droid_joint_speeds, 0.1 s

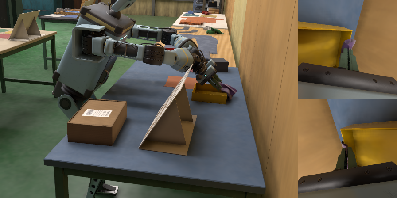R joints 113 15 -103 74 41 -58 -8, 725 -69 78, 76 0 -65, -65 2 -76, 5. L joints 112 9 -100 70 42 -58 -14, 725 19 89, 75 -5 -66, 65 -4 75, 2. Torso joints 417. Base. Camera 646 -1947 662, -15 93 -34, 98 18 3

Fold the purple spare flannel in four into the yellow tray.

[0.04, 0.04, -0.08, 0.08, 0.16, 0.02, 0.03, 0.94, -0.02, 0.00, 0.01, 0.04, 0.11, -0.06, -0.04, 0.96, -0.001, 0.000, 0.000, 0.00]
